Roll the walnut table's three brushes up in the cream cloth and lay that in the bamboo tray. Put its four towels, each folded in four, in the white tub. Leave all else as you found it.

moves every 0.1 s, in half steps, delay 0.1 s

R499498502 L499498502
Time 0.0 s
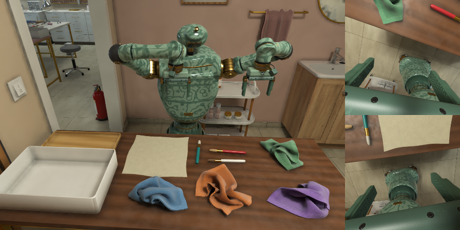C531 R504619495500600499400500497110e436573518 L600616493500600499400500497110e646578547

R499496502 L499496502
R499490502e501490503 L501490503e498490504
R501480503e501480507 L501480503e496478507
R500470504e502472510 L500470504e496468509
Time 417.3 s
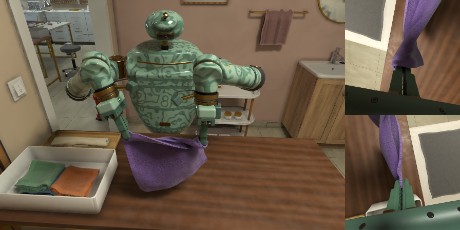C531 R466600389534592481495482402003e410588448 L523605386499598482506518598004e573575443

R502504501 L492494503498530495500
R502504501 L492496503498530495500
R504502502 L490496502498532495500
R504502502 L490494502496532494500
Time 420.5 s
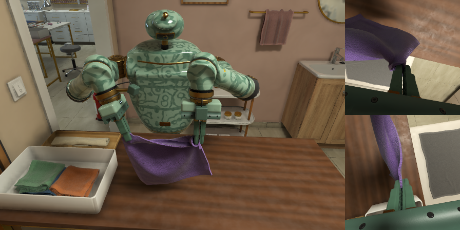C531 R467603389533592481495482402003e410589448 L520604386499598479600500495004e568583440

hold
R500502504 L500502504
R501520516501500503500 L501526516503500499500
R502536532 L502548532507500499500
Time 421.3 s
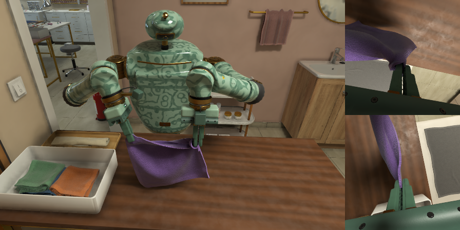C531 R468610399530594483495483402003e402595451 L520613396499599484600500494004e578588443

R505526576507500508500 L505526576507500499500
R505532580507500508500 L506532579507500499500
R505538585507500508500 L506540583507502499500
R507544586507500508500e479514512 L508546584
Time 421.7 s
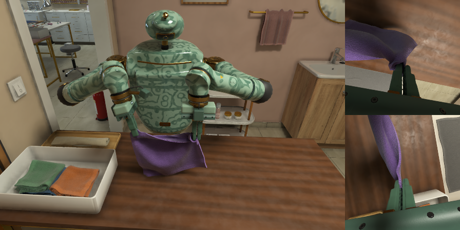C531 R468617415524596486495487401003e396596454 L521619413499599487600500495004e586590446

R506554583505500507500e483524512 L507554581504500500500
R506560579503500508500e486528511 L507560577
R504564573503500508500 L507564572
R504568569503500508500 L506568570
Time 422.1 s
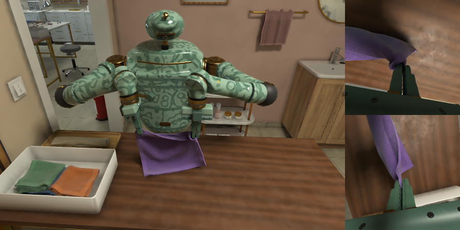C531 R469629432519597488495488401003e392601456 L522632429499599489600500495004e592597450

R504570564501500507500 L506570565e513552515
R505572563501500507500 L505572563
R504576560502500505500 L504576560
R504574555502500505500e505552512 L505574554
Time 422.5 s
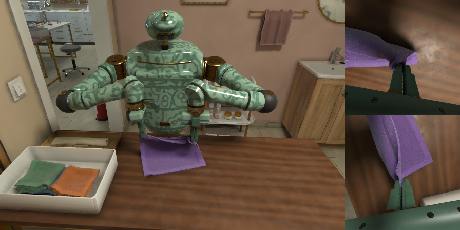C531 R470645446514598488495489401003e392610458 L523647443499599489600500495004e595608453

R501546534 L503546535
R500514513
R499500502
hold
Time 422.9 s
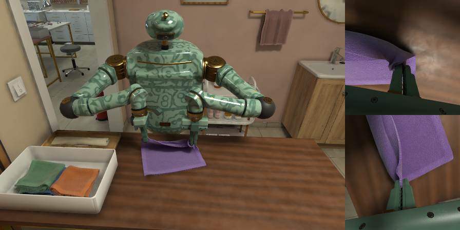C531 R470653452513599489495489401003e393615459 L523656449499599490600501495004e595613455

R499500502502500501500 L501500503501502498500
R499506515513500502500 L501506512513502497500
R499514529526500502500 L500512522526500497500
R501516534532500503500 L501514530530500497500
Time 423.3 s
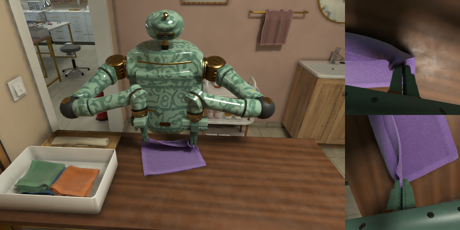C531 R470654455512599498495498400003e393615459 L523657451500600499600500494004e595613455

R500516536532500503500 L500514531530500497500
R502516537530500502500 L500514531532500498500
R501516534530500502512 L502512528530500499511
R501508521520500501500 L500506518518500500500
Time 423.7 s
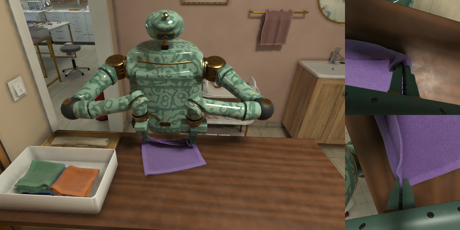C531 R470658462510597520495521402015e394616459 L523660457501598521600500495014e594614455

R500502509
hold
R499500502500500500515 L502498501500500500515
hold
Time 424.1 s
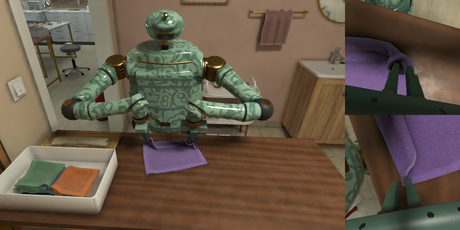C531 R470659463510597523495524403030e394616459 L523660458501597524600501495030e594614455

R501494498500500500505 L500496500500500500505
R499474497 L501476498
R500454496500500500505e501470489 L502454496498500499505
R500442496e502462487 L502442496
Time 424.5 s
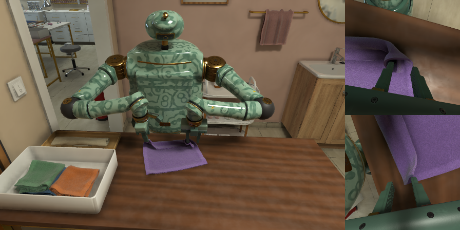C531 R470654462510597524495524403040e394613458 L523655458501597524600500495040e594611454

R501444494 L502446496500498500500
R500466487497498501500 L503466490501486498500
R501488476496494500500 L504486487499472497500e505490503
R501498471495494502500 L505496485497466496500
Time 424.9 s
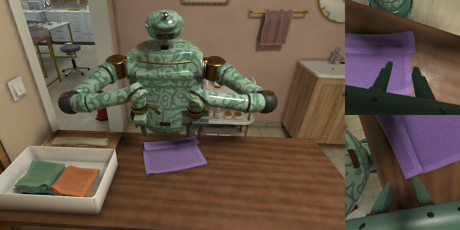C531 R470646459509597522497522403040e395607456 L524648456500597523600499505040e595604453

R501498471495494502500 L505498485496466496500
R502498474495494502500 L505498485496466496500
R503498472495494502500 L505498485496464496500
R501500471495496502500 L507498486496464496500
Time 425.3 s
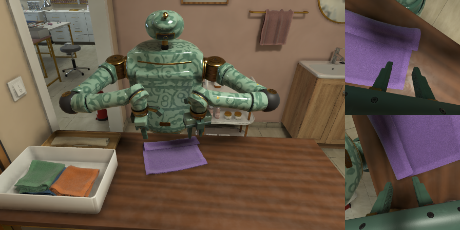C531 R471646453507598519501519402040e397606454 L525647452497598520595497531040e598602454

R501500471495496502500 L507498486497466496500
R501498471495494502500 L505498485497466496500
R501498471495494502500 L506498483496466496500
R503498472493494501500 L506498483496466496500
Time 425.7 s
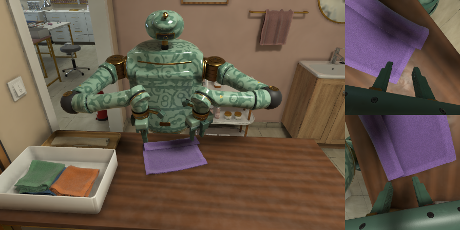C531 R471646447505599516504516401040e399605453 L527647449495599517584495554040e600600455

R503498472493494501500 L505496485497466496500
R501498471495494502500e511508496 L505496485497466496500
R501498471495496502500e511508496 L505498485496466496500
R500500473496496500500 L507498486496466496500
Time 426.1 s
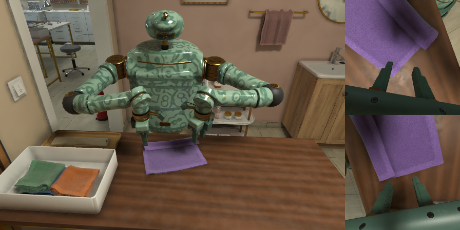C531 R472645440503599512508511401040e401606453 L528647445494599513567494574040e601598456

R500500473495494502500 L507496486496464496500
R503498472495494502500 L505498485497464496500
R503498472493494501500 L506498483497466496500
R501498471493494501500 L506498483496466496500
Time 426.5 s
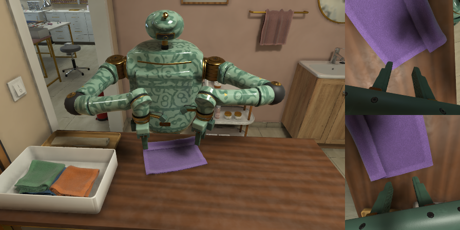C531 R472645434502600508512508401040e403606452 L529646442494599509545494589040e602596457

R500498473495494502500 L507496486496466496500
R501498471495496502500 L507498486496466496500
R503498472495496502500 L508498484496466496500
R503498472495494502500 L506498483497466496500
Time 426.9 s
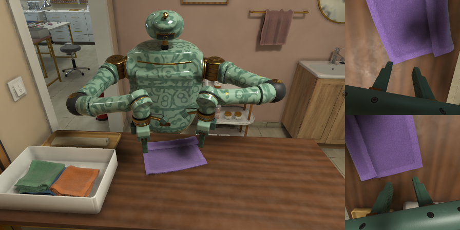C531 R472645428501600505516504401040e406606451 L531646438496600505521496598040e602594457

R501498471493494501500 L507496486497466496500
R501500471493494501500 L507496486496466496500
R501500476 L507498486496464496500
R501498485497498501500 L508498484496466496500
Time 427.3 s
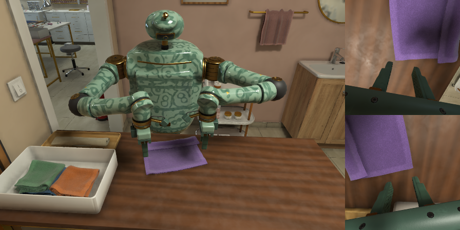C531 R473645422500600501520501402040e407606450 L532646435498600502498498600040e603592457

L507498486497468496500
L504498493499480497500
hold
hold
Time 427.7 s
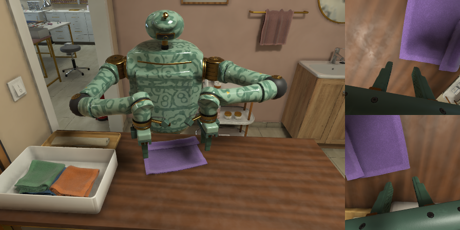C531 R473645421500600500520500402040e408606450 L534645433500600500479500598040e602590457

hold
R505524503500498500500e506528505 L496522509500496500500
R511548505 L491546518500490500500
R514558507500498500500 L491558522500488500500e498540499
R512556508 L492556521499490502500
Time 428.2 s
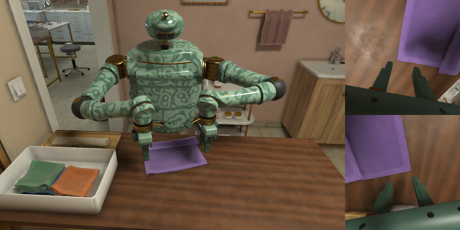C531 R474651422500600500521500402040e410613451 L532652435500600500475500597040e602595456

R506548505498498499500 L494548513499494502500
R503540504 L497540505
R501538503 L499538502
R500538500 L502536501
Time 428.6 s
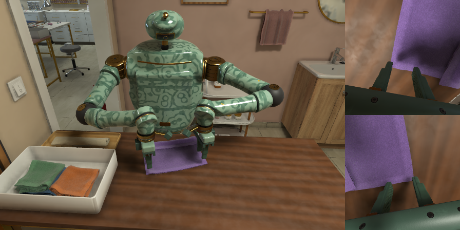C531 R475662422500600500523500403040e411621454 L531662437499600500471500596040e601601457

R500532500 L502532501
R499526502 L500528500
R499514502 L499516502
hold
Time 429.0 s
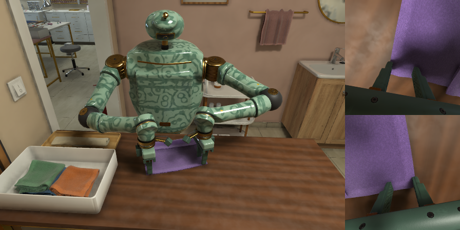C531 R475668422500600500523500403040e412625455 L531669437499600500471500596040e601604457

R500500500
hold
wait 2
R501500503500500500493 L499502502500500500493
L500502504
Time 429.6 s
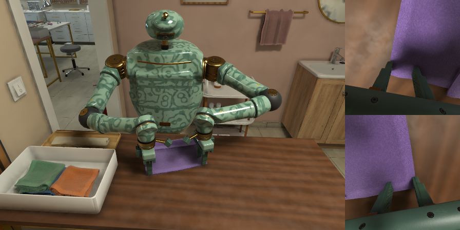C531 R475668422500600500523500403037e412625455 L531669437499600500471500596036e601605457

R498500504500500500493 L500500504500500500493
R498500504 L500500504
R498500504500500500494 L500502504501498498493
R500500504 L499502506
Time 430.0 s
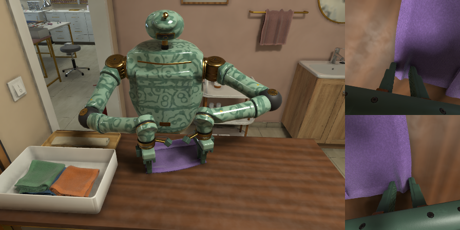C531 R475668423500600500523500403020e411625455 L531669437499600500471500596019e601604457

R500500504500500500493 L497500505500500500494
Re501506503
R498500504500500500495 L500502504500500500495
hold
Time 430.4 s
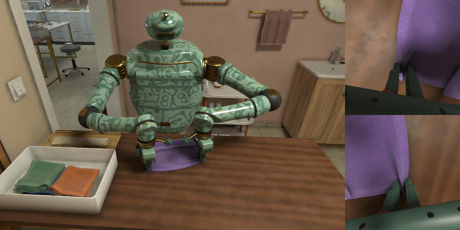C531 R475668424500600500523500403006e411625456 L531669438500600500471500596007e601604457

R498500504500500500497 L499502506500500500497
R500500504
hold
hold
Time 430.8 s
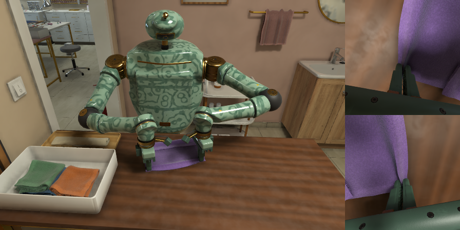C531 R475668424500600500523500403004e411626456 L531669438500600499471501596004e601604457

R500500500500500500497 L501500503502500501497
hold
hold
R499482497497500501500 L499482497498500499500
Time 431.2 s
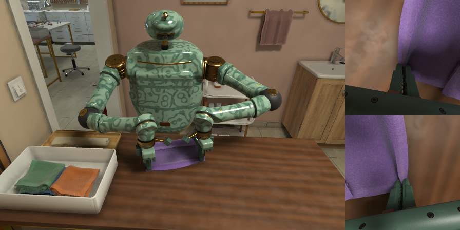C531 R475668424500600500523500403004e411625456 L531669438499600500471500596004e601604457

R496462494495502502500 L498464490496502500500
R495452484495506502500 L495452475494506499500
R493450474496508500500 L493450461494508499500
R489448468494508499500 L491448451494510499500
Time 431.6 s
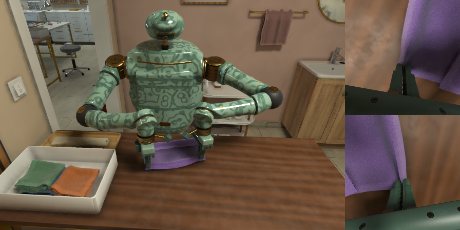C531 R474661422499600497520497402004e410619453 L530661435500600497474503596004e600599455

R489448468494508499500 L492448449494510499500
R490446471494508499500e501468489 L491446451494510499500
R490444471494508499500e504466488 L491444451493512501500
R491442469493508501500e501462489 L491442451493512501500
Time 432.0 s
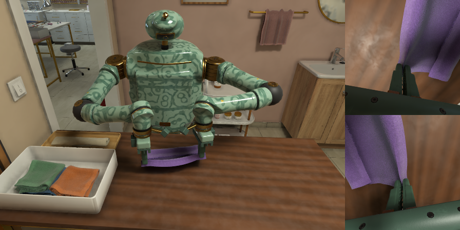C531 R472649415500600493514493401004e410611451 L529650424500600493481507598004e597593453

R489440468493508501500e503458490 L493440452494510499500
R491438469494508499500 L493438452494510499500
R490436471494510499500 L491436451494510499500
R490434471494510499500 L491434451494510499500
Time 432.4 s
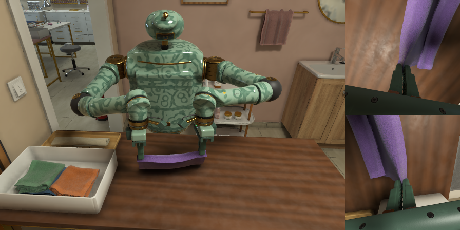C531 R470637408499599488509488401004e410601449 L527637413499599489489511599004e592587450

R491432469494508499500 L491432451494510499500
R491430469494508499500 L490430453494510499500
R491430469494508499500 L490428453492510498500
R491428469494508499500e515456496 L491426451492510498500
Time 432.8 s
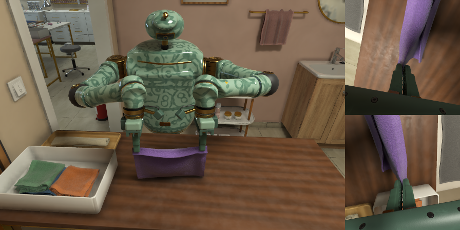C531 R468622401499599484502484401004e412590448 L525622402499599485496515599004e586580447

R491426469494508499500e520456496 L491426451492510498500
R493422470494510499500e523452498 L490424453492510498500
R494426472492508498500 L490428457494510499500
R495454484 L494454472
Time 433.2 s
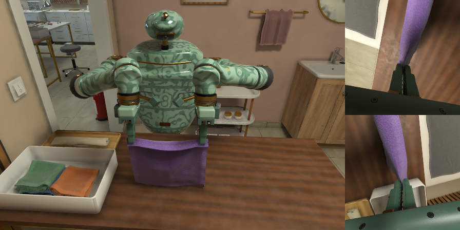C531 R467606394499598481496481402004e417581447 L523606392499598481503519598004e578572445

R498484495497502501500 L498482490
hold
L501500503498502499500
hold
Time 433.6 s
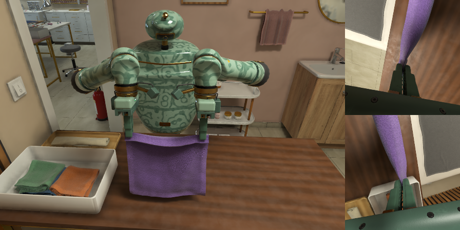C531 R466602393499598479495479402004e418579447 L523603389499598480505520598004e577572445

hold
hold
hold
hold
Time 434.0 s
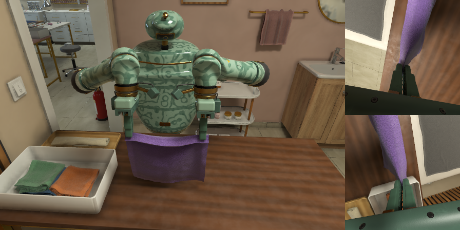C531 R466602393499598479495479402004e417579447 L523603390499598479505521598004e577572445

hold
hold
L500498500
hold
